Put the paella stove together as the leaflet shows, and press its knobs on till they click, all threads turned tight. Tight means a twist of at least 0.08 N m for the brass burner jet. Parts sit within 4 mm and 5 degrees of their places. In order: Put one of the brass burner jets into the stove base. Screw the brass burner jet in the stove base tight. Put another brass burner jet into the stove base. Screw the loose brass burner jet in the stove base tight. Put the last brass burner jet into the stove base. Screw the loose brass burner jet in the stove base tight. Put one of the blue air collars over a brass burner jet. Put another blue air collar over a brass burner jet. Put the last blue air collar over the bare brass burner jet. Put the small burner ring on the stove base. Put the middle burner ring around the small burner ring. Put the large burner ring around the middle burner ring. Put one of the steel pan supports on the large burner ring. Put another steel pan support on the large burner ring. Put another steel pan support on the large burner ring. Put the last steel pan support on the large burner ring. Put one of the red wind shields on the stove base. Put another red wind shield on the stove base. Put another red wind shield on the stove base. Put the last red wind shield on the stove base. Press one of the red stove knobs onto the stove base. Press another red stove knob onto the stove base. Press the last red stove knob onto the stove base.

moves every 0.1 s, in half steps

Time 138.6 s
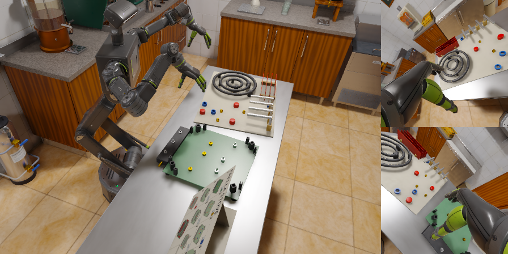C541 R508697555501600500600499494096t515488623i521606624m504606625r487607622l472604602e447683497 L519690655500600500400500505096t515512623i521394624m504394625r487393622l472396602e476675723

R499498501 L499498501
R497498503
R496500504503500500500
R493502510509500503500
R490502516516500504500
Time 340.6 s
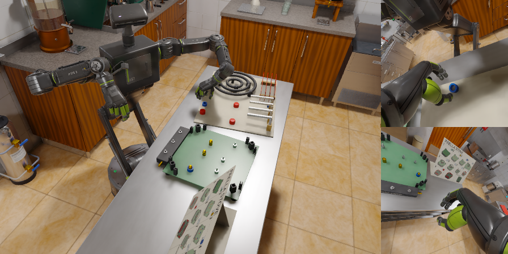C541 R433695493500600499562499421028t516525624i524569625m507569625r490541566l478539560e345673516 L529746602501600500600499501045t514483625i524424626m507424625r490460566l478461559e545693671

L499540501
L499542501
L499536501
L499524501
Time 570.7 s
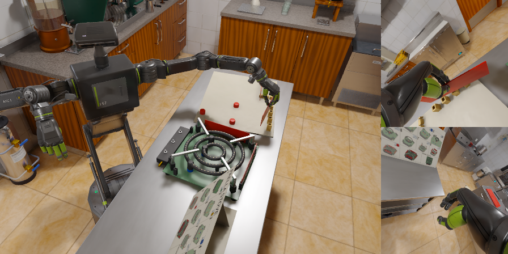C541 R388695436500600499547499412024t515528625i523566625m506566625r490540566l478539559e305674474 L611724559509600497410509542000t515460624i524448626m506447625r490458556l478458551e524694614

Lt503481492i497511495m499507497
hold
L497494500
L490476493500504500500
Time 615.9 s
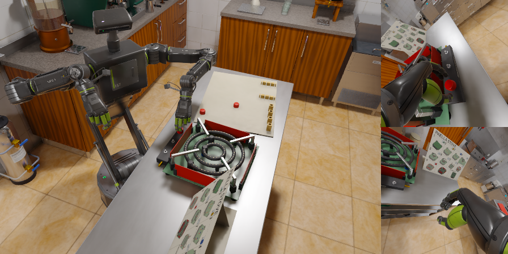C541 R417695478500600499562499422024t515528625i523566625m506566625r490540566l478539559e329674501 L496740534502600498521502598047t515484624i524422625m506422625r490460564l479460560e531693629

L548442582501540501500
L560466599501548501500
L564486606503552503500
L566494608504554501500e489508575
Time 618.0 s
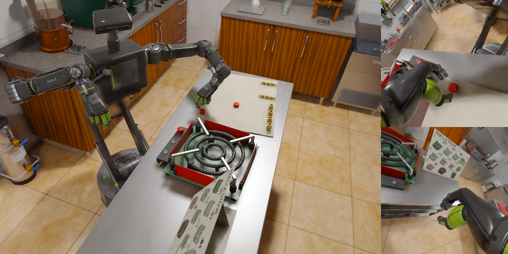C541 R417695479500600499562499422024t515528625i523566625m506566625r490540566l478539559e329674501 L526744583501600501586499551047t515484624i524422625m506422625r490460566l479460560e527698662

hold
hold
L499512501
L499526501
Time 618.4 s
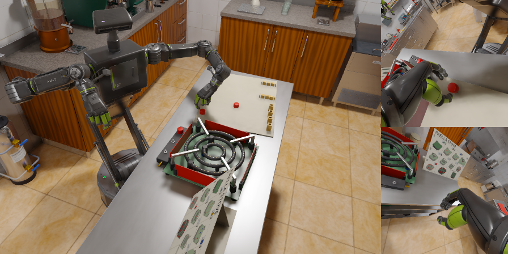C541 R417695479500600499562499422024t515528625i523566625m506566625r490540566l478539559e329674501 L526746583501600501586499551047t515484624i524422625m506422625r490460566l479460560e527698662

L499538501
L497540500
L497534500500502500500
L499522501
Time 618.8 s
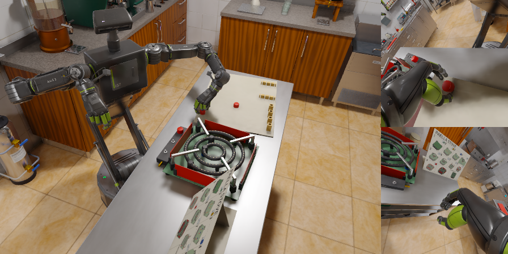C541 R417695479500600499562499422024t515528625i523566625m506566625r490540566l478539559e329674501 L526754582501600501587499550047t515484624i524422625m506422625r490460566l479460560e527700661

L499512501
hold
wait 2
Lt500495500i500505500m500505500
hold
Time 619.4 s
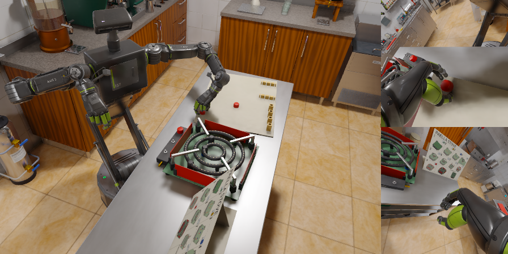C541 R417695479500600499562499422024t515528625i523566625m506566625r490540566l478539559e329674501 L526756582501600501587499550045t515483624i524424625m506423625r490460566l479460560e527701661

Li500505500m500505500
Lt500496500i500505500m500505500
Li500505500m500505500
Lt500497500i500505500m500505500
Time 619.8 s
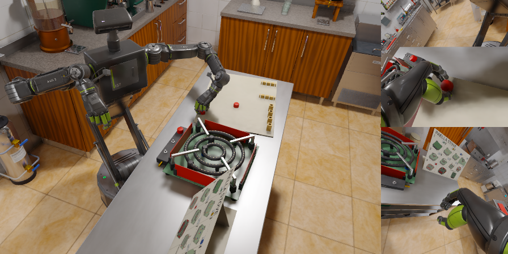C541 R417695479500600499562499422024t515528625i523566625m506566625r490540566l478539559e329674501 L526756583501600501587499550032t515478624i524431625m506430625r490460566l479460560e527701661

Lt500496500i500505500m501505500
Lt500501500i499506500m501505500
Lt500499500i499501500m500501500
Lt501490498i499504499m499503498r500500499l500500499
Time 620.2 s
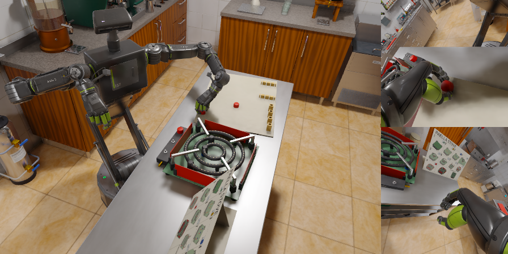C541 R417695479500600499562499422024t515528625i523566625m506566625r490540566l478539559e329674501 L526755582501600501587499550030t514479624i524435626m507434626r490460566l479460560e527701661

Lt502479495i499506498m499506497r500500497l500500497
Lt503475493i499510497m500510496l501500497
Lt502478493i499511496r500500497
Lt502478494i498512496m500512496r500500497l501499498
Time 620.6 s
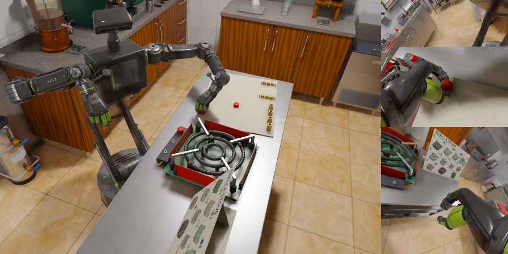C541 R417695479500600499562499422024t515528625i523566625m506566625r490540566l478539559e329674501 L526756583501600501587499550026t515475624i524435625m506434625r490460563l479460557e527701661

Ll500500498
Li498511497r500500497l500500498
Lt502477493l500500498
L499490501r500499497l500499498
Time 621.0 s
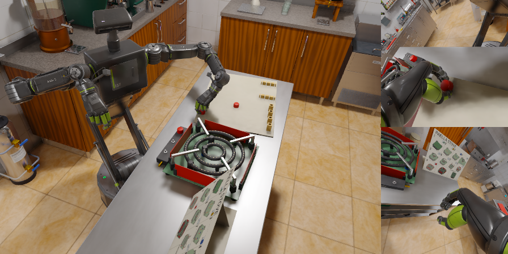C541 R417695479500600499562499422024t515528625i523566625m506566625r490540566l478539559e329674501 L526755582501600501587499550026t515475624i524435625m506434625r490460559l479460554e527701661

L499478501
L497464500l500499498
L494454494r499499498l500499498e503482497
L490438485500502500500
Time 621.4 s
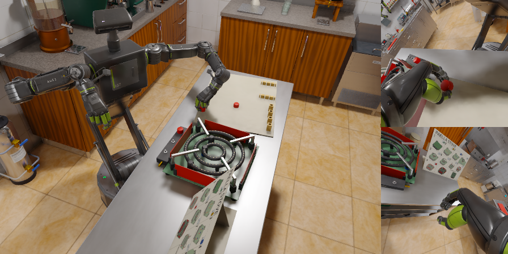C541 R417695479500600499562499422024t515528625i523566625m506566625r490540566l478539559e329674501 L525749582501600501586499550026t515475624i524435625m506434625r490459557l478459552e527699661

L482418472500504500500
L469418451500504500500r500498499
L455434426500506500500
L446454409500506500500
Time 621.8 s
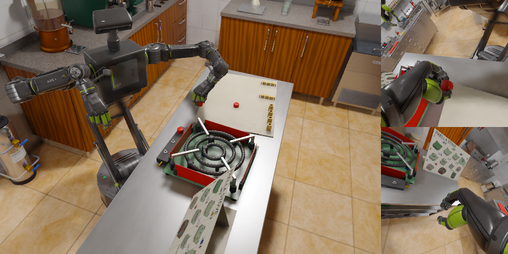C541 R417695479500600499562499422024t515528625i523566625m506566625r490540566l478539559e329674501 L519733571500600500588499547026t515475624i524435625m506434625r490457556l478458551e530695651

L441472399500506500500e511486402
L440484398499508499500e505488399
Re499496501 L438492399497508500500e496492394
L438496399499506501500e489494393
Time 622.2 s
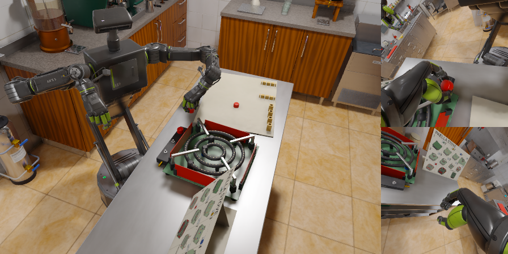C541 R417695478500600499562499422024t515528625i523566625m506566625r490540566l478539559e329673501 L507729549500600500591500542026t515475624i524435625m506434625r490457555l478458551e531693629

L440502398500506500500e481496393
L440502398499508499500e472496393
L443510401499506499500e464500393
L447524408497506500500e460510403
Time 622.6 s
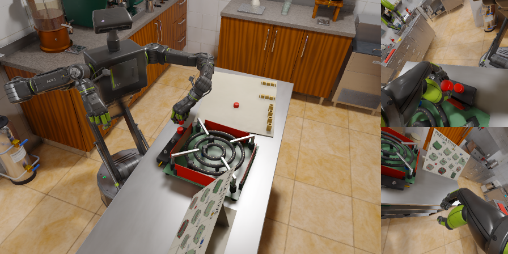C541 R417695478500600499562499422024t515528625i523566625m506566625r490540566l478539559e329673501 L494731527500600501593499538026t515475624i524435625m506434625r490457555l478458551e525692605

L453542422497504500500e460522417
L466550446e468524441
L484550473499502499500e481524468
L497536492e493516490
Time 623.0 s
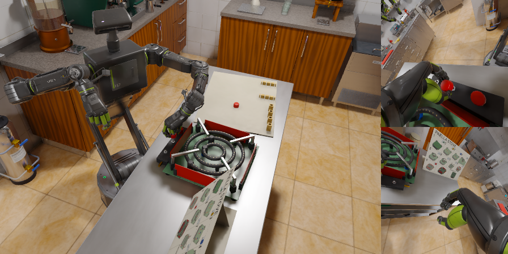C541 R416695478501600499562499422024t515528625i523566625m506566625r490540566l478539559e329673501 L487741513501600501594499535026t515475624i524435625m506434625r490457555l478458551e518697592

Le497512497
L502502504
hold
hold
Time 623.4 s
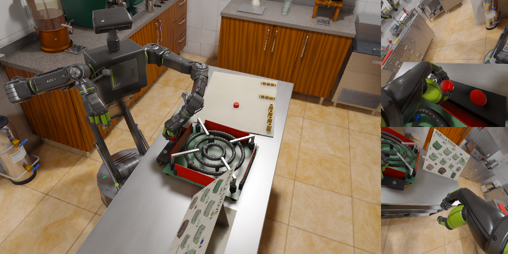C541 R417695478500600499562499422024t515528625i523566625m506566625r490540566l478539559e329673501 L487743513501600500594499535026t515475624i524435625m506434625r490457555l478458551e518698592

L500496503
hold
hold
hold
L503498506
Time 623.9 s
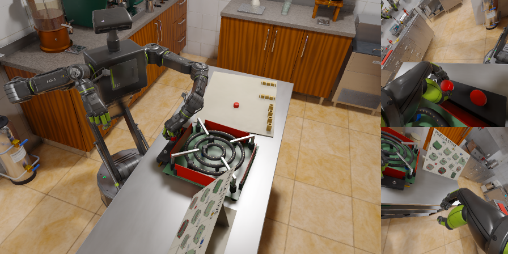C541 R417695478500600499562499422024t515528625i523566625m506566625r490540566l478539559e329673501 L487743513501600500594499535026t515475624i524435625m506434625r490457555l478458551e518698592

hold
hold
hold
L497498503500500497500
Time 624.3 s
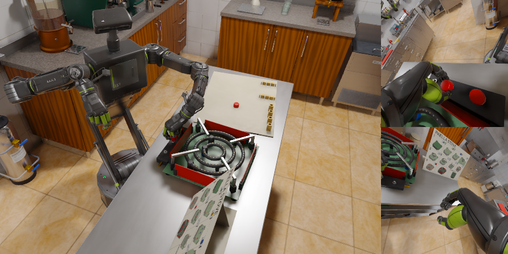C541 R417695478500600499562499422024t515528625i523566625m506566625r490540566l478539559e329673501 L487743514501600500594499535026t515475624i524435625m506434625r490457555l478458551e518698592

L497502503500500494500
L497504503501500493500t501477493i499510497m499511496
L499504504
L500506503
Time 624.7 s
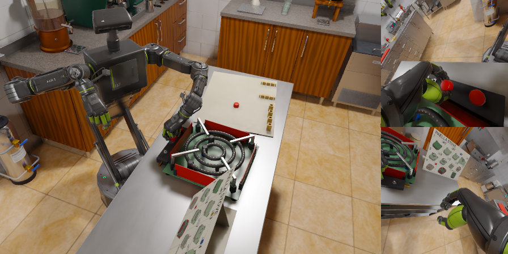C541 R417695478501600499562499422024t515528625i523566625m506566625r490540566l478539559e329673501 L487744514505600501594495535025t515475624i525435625m506434625r490457555l478458551e518697592

L500508503
L500510503
L500510503
L500510503
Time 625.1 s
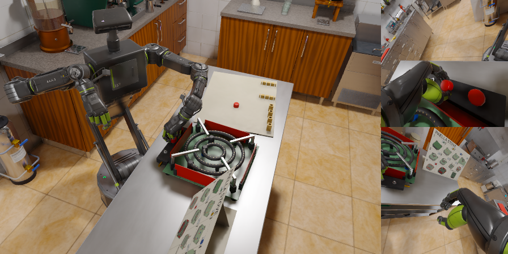C541 R417695478500600499562499422024t515528625i523566625m506566625r490540566l478539559e329673501 L487747513505600501593495535025t515475624i525435625m505434625r490457555l478458551e518699592

L500508503
L500508503
L500510503
L500498503
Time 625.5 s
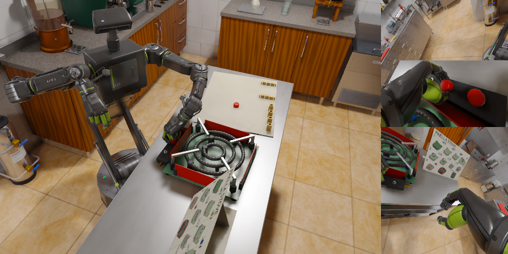C541 R416695478501600499562499422024t515528625i523566625m506566625r490540566l478539559e329673501 L486748514505600500594496535025t514475624i525436625m505435625r490457555l478458551e518700592

hold
hold
hold
hold
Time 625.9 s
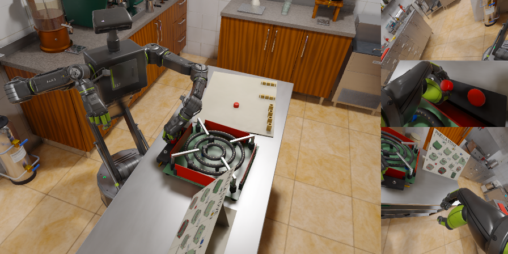C541 R417695478500600499562499422024t515528625i523566625m506566625r490540566l478539559e329673501 L487748513505600501593495535025t514475624i525436625m505434625r490457555l478458551e518700592

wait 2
L502500504
L503504506
L503508506
L504512504
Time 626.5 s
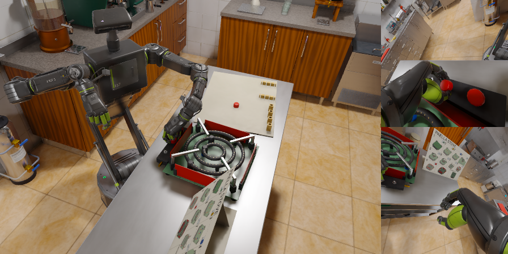C541 R416695478501600499562499422024t515528625i523566625m506566625r490540566l478539559e329673501 L487748514505600500594496535025t514475624i525436625m505434625r490457555l478458551e518700592

L504514504
L503518503
L503520503
L504522504
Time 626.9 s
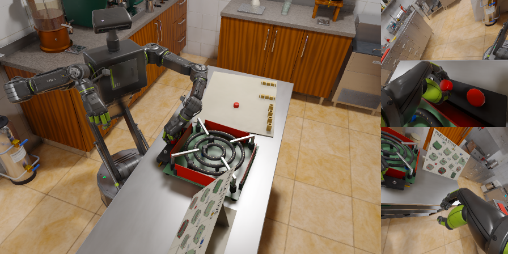C541 R416695479501600499562499422024t515528625i523566625m506566625r490540566l478539559e329673501 L487749514504600500594496535024t514475624i525436625m505435624r490457555l478458551e518701592

L504524504501500499500
L504528504t503478494i497510497
L501498501500500500500
L503496503501500499500
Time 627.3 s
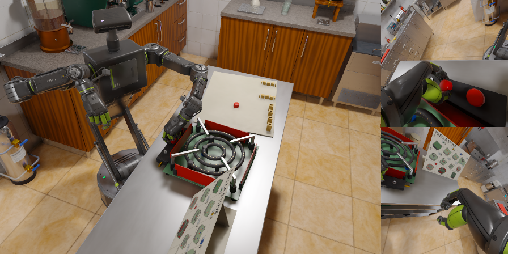C541 R417695478500600499562499422024t515528625i523566625m506566625r490540566l478539559e329673501 L487749514504600500594496535024t515475624i524436625m505434625r490457555l478458551e518701592

hold
L503500503
hold
hold
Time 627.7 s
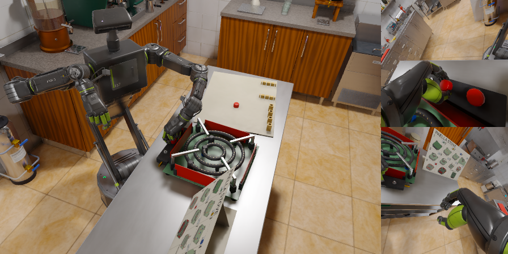C541 R416695478501600499562499422024t515528625i523566625m506566625r490540566l478539559e329673501 L487749514504600500594496535024t515474624i524436625m505434625r490457555l478458551e518701592

L504498504t501485496i499507498m500508497
Lt500496499i500502499m500502499
Lt500501500i500499500m500499500
L503498503t500504500i500497500m500497500
Lt500505500i499494500m500495500
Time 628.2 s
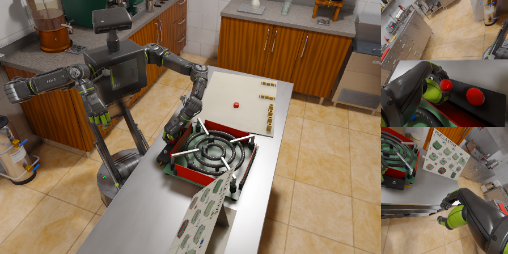C541 R417695478501600499562499422024t515528625i523566625m506566625r490540566l478539559e329673501 L487749514505600500594496535030t515477624i524433625m505431625r490457555l478458551e518701593

Lt500510500i499488500m501490500r500501502l500500503
Lt500506500i499488500m501490500r500502506l500501504
Li500494500m501495500r500502504l501503504
Lr500502506l501502505
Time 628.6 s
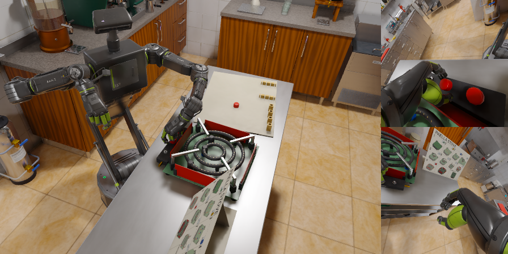C541 R417695478500600499562499422024t515528625i523566625m506566625r490540566l478539559e329673501 L487749514505600500594495535047t515484624i523421625m506422625r490459560l478460555e518701592

L499486504i500502500r500501505l500500503
L500462506l500500503
L506434508500496500500i500501500r500500502
L516410518500490500500r500500501e510454515
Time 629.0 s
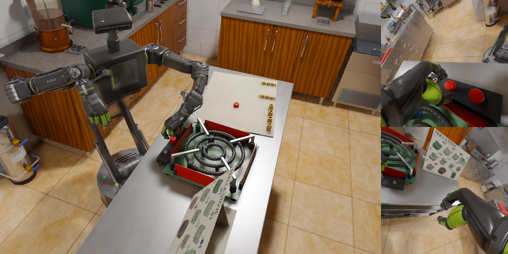C541 R417695478500600499562499422024t515528625i523566625m506566625r490540566l478539559e329673501 L488739515505600500593495537047t515484624i523423625m506422625r490460565l478461559e519697593

L530404535500486500500r500500501l501500501e521450536
L553412554499482501500e529458556
L571436571500480503500e534476577
L582458582501478501500e533488584
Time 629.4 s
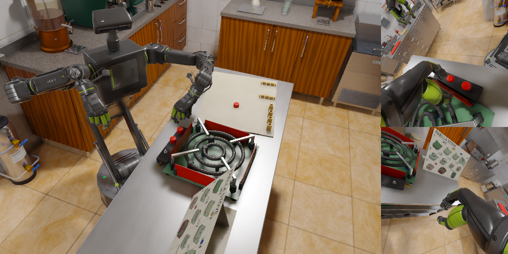C541 R417695478501600499562499422024t515528625i523566625m506566625r490540566l478539559e329673501 L500722527504600500587496550047t515484624i523423625m506422625r490460566l479461560e525689605

L585476585501476501500e529494591
L587488586499476501500e525500596
L587494586499476501500
L588496587501474501500
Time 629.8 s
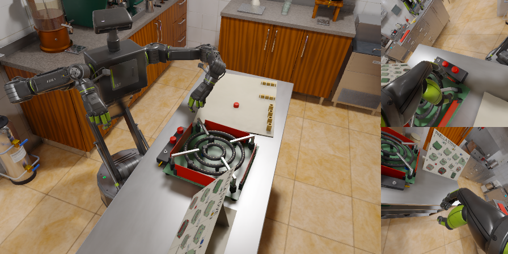C541 R417695478500600499562499422024t515528625i523566625m506566625r490540566l478539559e329673501 L519720545503600500576497565047t515484624i523423625m506422625r490460566l479461560e530689627

L590498589501472501500
L588498587500472500500
L587498586500474500500e496504574
L589496586500474500500e490496571
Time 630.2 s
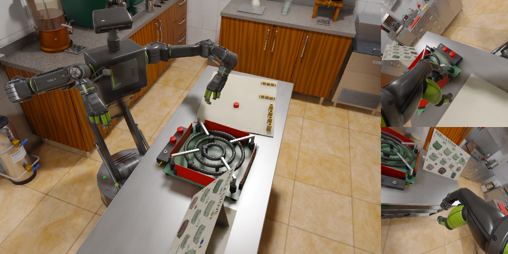C541 R417694479500600499562499422024t515528625i523566625m506566625r490540566l478539559e329673501 L538720564502600501561498579047t515484624i523423625m506422625r490460566l479461560e531691645

L589498586500472500500
L587500586500474500500
L587500586500474500500
L587508586500476500500
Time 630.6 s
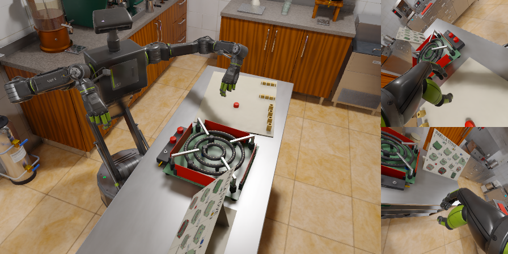C541 R417695479500600499562499422024t515528625i523566625m506566625r490540566l478539559e329673501 L558721582501600501544499590047t515484624i523423625m506422625r490460566l479461560e528692658

L584520583500478500500
L579536579500478500500
L566556567500480500500
L546578547500484500500e492514517
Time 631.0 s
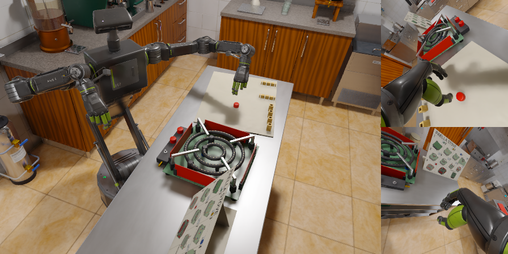C541 R417695479500600499562499422024t515528625i523566625m506566625r490540566l478539559e329673501 L574731598500600501530499595047t515484624i523423625m506422625r490460566l479461560e526694663

L529584531501486499500e495512517
L513568515
L503542506
L499516501499498499500
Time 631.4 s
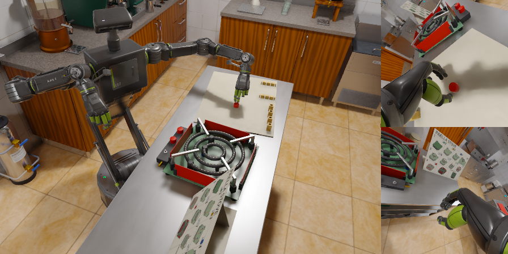C541 R417695479500600499562499422024t515528625i523566625m506566625r490540566l478539559e329673501 L577744601501600501525499597047t515484624i523423625m506422625r490460566l479461560e526697665

hold
L497496500500500500500
hold
hold
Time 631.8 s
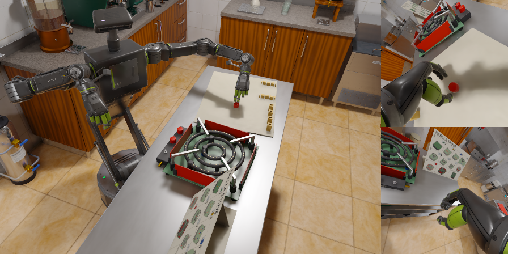C541 R417695479500600499562499422024t515528625i523566625m506566625r490540566l478539559e329673501 L577744601501600501525499597047t515484624i523423625m506422625r490460566l479461560e526697665

hold
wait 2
L494496500
L494498497
L496498499
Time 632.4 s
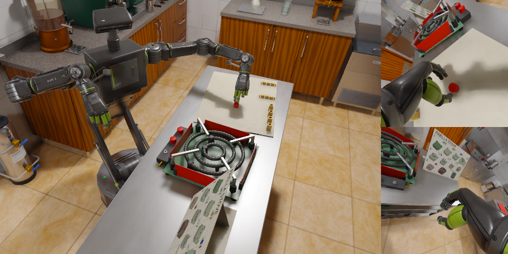C541 R417695479500600499562499422024t515528625i523566625m506566625r490540566l478539559e329673501 L577744601501600501525499597047t515484624i523423625m506422625r490460566l479461560e525697665

hold
hold
L497512500
L499528499
L499540499
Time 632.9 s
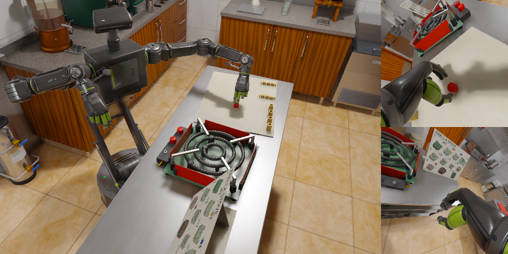C541 R417695479500600499562499422024t515528625i523566625m506566625r490540566l478539559e329673501 L577747601501600501525499597047t515484624i523423625m506422625r490460566l479461560e526698665

L499542499497500500500
L497536500
L499524501
L497512500
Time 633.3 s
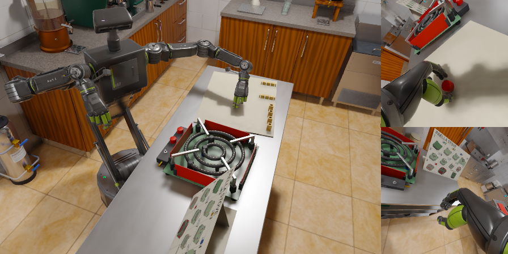C541 R417695479500600499562499422024t515528625i523566625m506566625r490540566l478539559e329673501 L577755600500600500525500597047t515484624i523423625m506422625r490460566l479461560e526700665

hold
hold
hold
Lt500495500i500504500m500504500
hold
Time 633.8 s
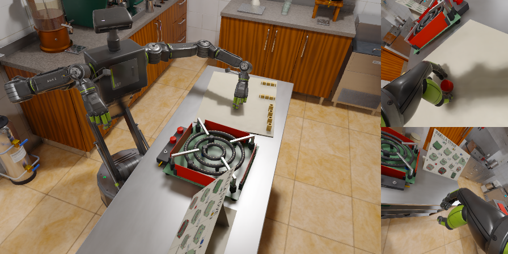C541 R417695479500600499562499422024t515528625i523566625m506566625r490540566l478539559e329673501 L577756600500600500525500597045t515483624i523424625m506423625r490460566l479461560e526700665

Li500504500m500504500
Lt500497500i500504500m500504500
Lt500497500i500504500m500504500
Lt500497500i500504500m500504500
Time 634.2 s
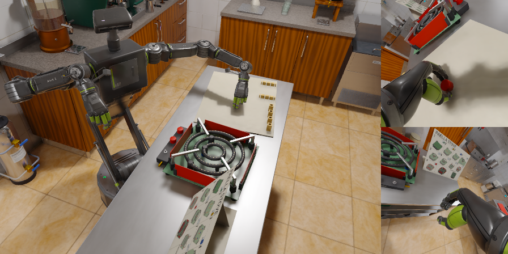C541 R417695479500600499562499422024t515528625i523566625m506566625r490540566l478539559e329673501 L577756600501600500525500597034t515478624i523429625m506429625r490460566l479461560e526700665

Lt500497500i500504500m500504500
Lt500496500i500504500m500504500
Lt500501500i500504500m500504500
Lt500499500i501500500m500499500
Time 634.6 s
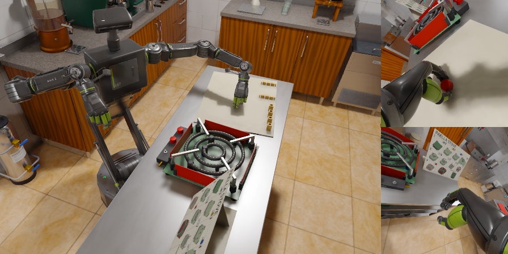C541 R417695479500600499562499422024t515528625i523566625m506566625r490540566l478539559e329673501 L577756600501600500525500597029t515477624i524433625m506433625r490460566l479461560e526700665

Lt501490498i500503499m500503499r500500499l500500499
Lt502480495i499506498m500506497r500500497l500500497
Lt502477493i498510497m500510496
Lt502480494i498511497r500500497l501500497
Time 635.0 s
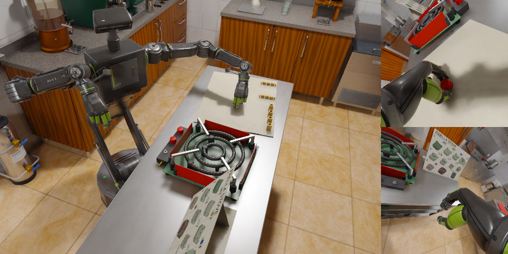C541 R417695479500600499562499422024t515528625i523566625m506566625r490540566l478539559e329673501 L577756600501600500525500597026t515474624i524433625m506433624r490460564l479461557e526700665

Lt502480494i498512497m499511497r500500497l501499498
Ll501499498
Lr500500497l500500498
Lt502479494m500509497l500500498
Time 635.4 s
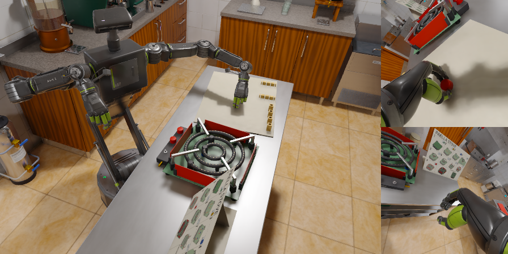C541 R417695479500600499562499422024t515528625i523566625m506566625r490540566l478539559e329673501 L577756600500600500525500597025t515474624i523433625m505434625r490460560l479460555e526700665

Lt501482495i499510497m500507497r500499497l500500498
L499490501t500486497i499508498m501506498l500499498
L497476500r500499498l500499498
L496462499
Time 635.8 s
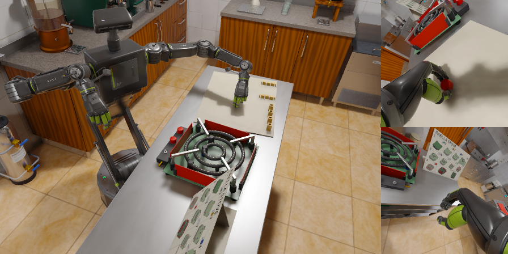C541 R417695479500600499562499422024t515528625i523566625m506566625r490540566l478539559e329673501 L577754600501600500525500597026t515475624i523434625m506434625r490459558l479459552e526699665

L493452496500502500500t501485496r499499499l500499499
L489432492500506500500
L486408486501508501500
Re500500500 L474396475501510501500r500498499e505472486
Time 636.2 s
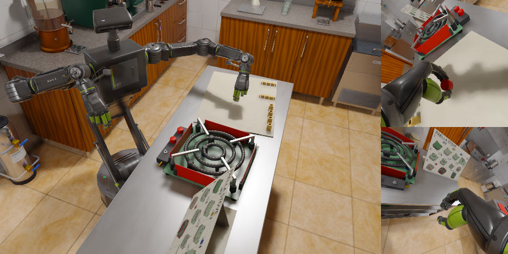C541 R417695479500600499562499422024t515528625i523566625m506566625r490540566l478539559e329673501 L575740598500600500528500596026t515475624i523434625m507434625r490458557l478458551e526697664

L461398463500510500500
L447412446501512499500t501484496
L431436431501514499500
L420458418500514500500
